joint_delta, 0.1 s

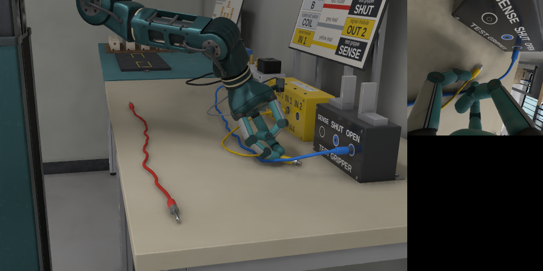R joints 38 -3 87 26 -68 43, 410 -230 845, 41 -52 -75, -25 -85 46, 22, tips 0 -17 146, -19 -11 99, -17 10 153. Torso joints 821. Base. Camera 65 -1067 1145, 21 93 -29, 98 -22 1

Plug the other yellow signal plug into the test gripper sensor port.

R499507475502516493500t500501500i500500500m500501500 B500500500
